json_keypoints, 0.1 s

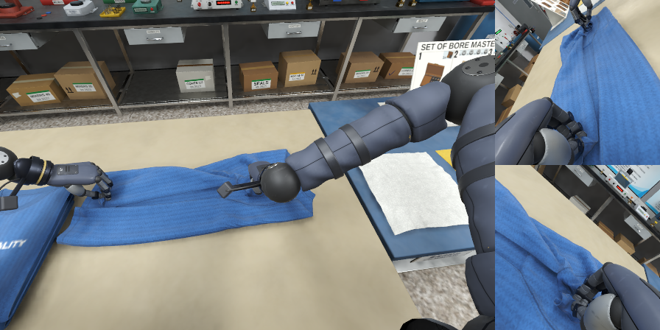R 472 -76 39, 6 0 -100, 100 7 6, 0, tips 15 50 119, 17 62 126, 4 57 125, -12 54 122, -28 55 109. L 510 354 29, 2 -6 -100, -36 93 -6, 0, tips 14 -48 121, 21 -58 126, 4 -50 123, -12 -49 122, -28 -51 109. Base. Head -7 49. Camera 128 -9 546, 66 -8 -75, -12 -99 0
{"right": {"points": [464.7, -76.0, 158.7, 461.8, -76.5, 38.3, 481.7, -75.1, 39.5], "thumb": [15.1, 50.3, 118.9], "index": [16.9, 62.0, 125.6], "middle": [3.9, 57.0, 124.7], "ring": [-12.1, 53.5, 121.8], "little": [-27.7, 54.6, 109.4]}, "left": {"points": [507.1, 361.1, 148.7, 506.0, 363.4, 28.3, 513.2, 344.8, 29.6], "thumb": [14.5, -48.2, 121.1], "index": [21.3, -57.7, 126.0], "middle": [4.1, -49.5, 123.0], "ring": [-12.3, -49.4, 122.1], "little": [-27.6, -51.1, 109.4]}, "base": [0.0, 0.0, 0.000], "head": [-0.121, 0.850]}

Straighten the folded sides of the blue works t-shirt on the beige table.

{"right": {"points": [466.1, -76.9, 178.1, 465.2, -77.5, 57.6, 485.1, -76.0, 59.1], "thumb": [20.3, 74.9, 103.3], "index": [19.8, 37.7, 115.1], "middle": [4.9, 46.0, 119.4], "ring": [-12.1, 53.4, 121.8], "little": [-27.6, 54.6, 109.4]}, "left": {"points": [511.1, 362.5, 162.3, 509.9, 364.8, 41.9, 517.7, 346.4, 43.2], "thumb": [20.6, -78.6, 101.9], "index": [19.5, -32.1, 113.8], "middle": [5.0, -43.4, 119.6], "ring": [-12.3, -48.9, 121.6], "little": [-27.5, -51.1, 109.4]}, "head": [-0.119, 0.850]}
